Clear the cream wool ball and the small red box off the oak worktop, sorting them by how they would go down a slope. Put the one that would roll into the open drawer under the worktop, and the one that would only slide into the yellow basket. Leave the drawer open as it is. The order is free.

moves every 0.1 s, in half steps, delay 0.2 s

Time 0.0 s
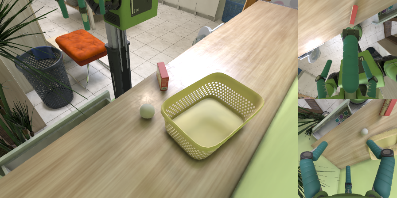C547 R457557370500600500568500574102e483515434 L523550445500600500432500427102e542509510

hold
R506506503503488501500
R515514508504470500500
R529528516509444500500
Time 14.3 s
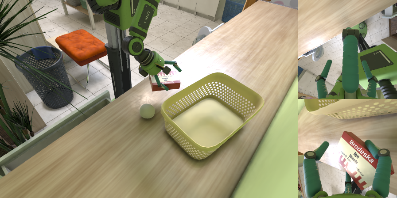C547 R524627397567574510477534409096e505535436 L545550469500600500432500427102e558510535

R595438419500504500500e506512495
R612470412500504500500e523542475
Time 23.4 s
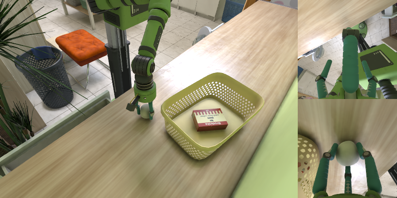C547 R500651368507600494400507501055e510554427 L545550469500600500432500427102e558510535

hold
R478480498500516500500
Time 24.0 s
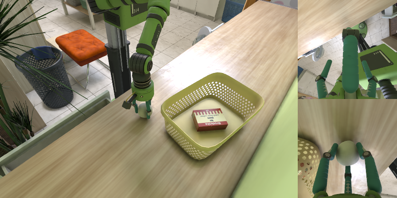C547 R496648367507600493401507511055e509553427 L546550468500600500432500427102e558510535

R353488487504580491500
R350498486505580493500e433488424
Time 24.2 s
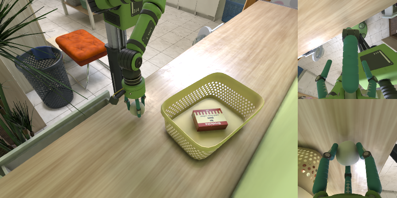C547 R487645366508599493405510530055e507550425 L546550469500600500432500427102e558510535

R349502487505578493500
R349502487505578493500
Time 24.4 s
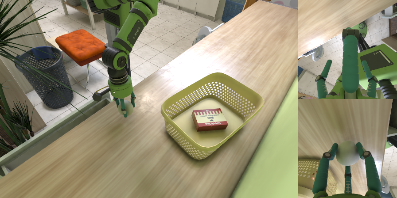C547 R475644365509599492414512550055e503548420 L545550469500600500432500427102e558510535

R349502487504578491500
R347502488506580490500
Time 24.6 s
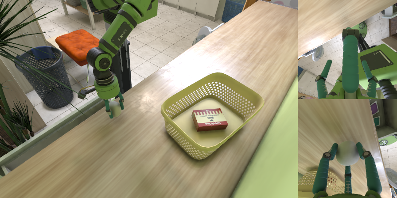C547 R463644364509599492428512568055e497547414 L546550468500600500432500427102e558510535

R347504488506578490500
R349506487506578490500
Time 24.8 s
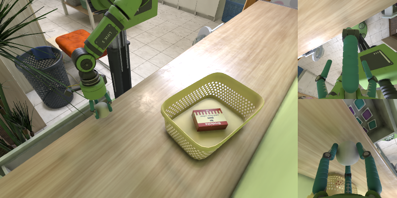C547 R451644363510599491444513582055e491547407 L545550468500600500432500427102e558510535

R350510486506578490500
R357522487506578490500
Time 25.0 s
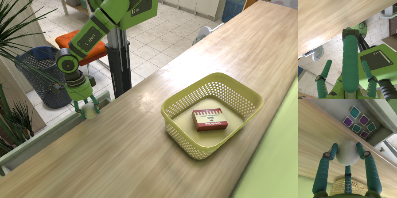C547 R439644362511599491464513592055e483548401 L545550469500600500432500427102e558510535

R368536490506576490500
R394544492505562493500
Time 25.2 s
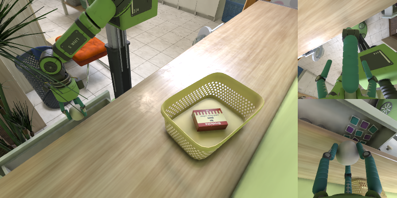C547 R427645361512599490485512598055e474550396 L545550468500600500432500427102e558510535

R425542494502548495500
R459528495501528497500
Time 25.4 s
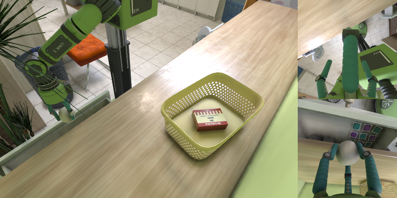C547 R417648360513599490506510599055e465553392 L545550469500600500432500427102e558510535

R481514499
hold
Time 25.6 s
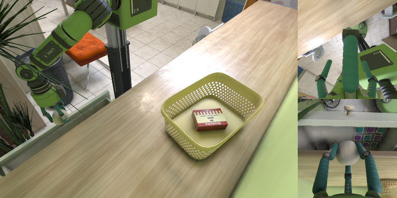C547 R411652359513599489519509598055e459557389 L545550468500600500432500427102e558510535

hold
hold
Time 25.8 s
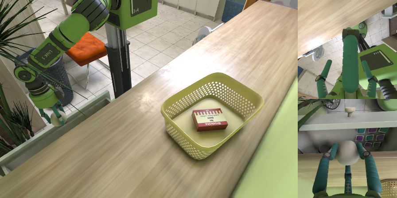C547 R409653359513598488523509597055e456558389 L545550468500600500432500427102e558510535

hold
hold
hold
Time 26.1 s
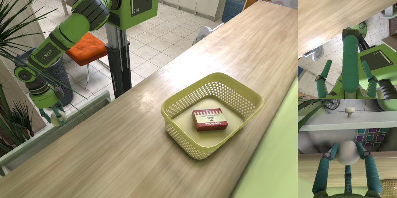C547 R409653359513599488523509597055e456559389 L545550469500600500432500427102e558510535

hold
hold
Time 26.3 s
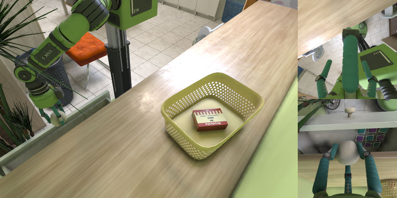C547 R409653359513599488523509597055e456559389 L545550468500600500432500427102e558510535

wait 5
R504522498
R506546495
R510570493
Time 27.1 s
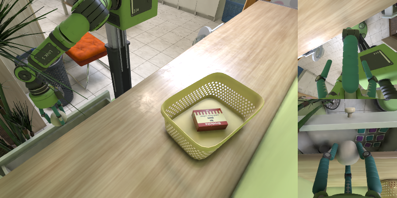C547 R409653359513599488522509597055e456559389 L545550468500600500432500427102e558510535

R509578491
R509580491
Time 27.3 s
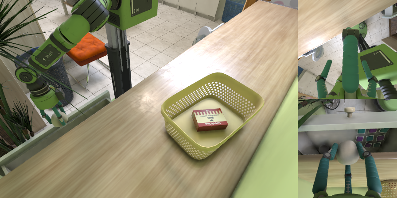C547 R410655359513599489522508597055e456560388 L545550469500600500432500427102e558510535

R507578492
R508576494
